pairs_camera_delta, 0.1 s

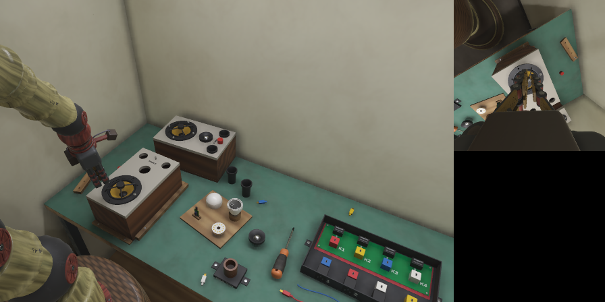R -386 84 1032, -3 58 81, -57 -68 46, 7. Base. Camera 954, 0 -76 -65

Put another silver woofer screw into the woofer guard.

position x=+7 y=+27 z=+9 rotation rx=-5.5 ry=-11.3 rz=-16.0 grip=-7 | base forward=+0 left=+0 turn_left=+0.0
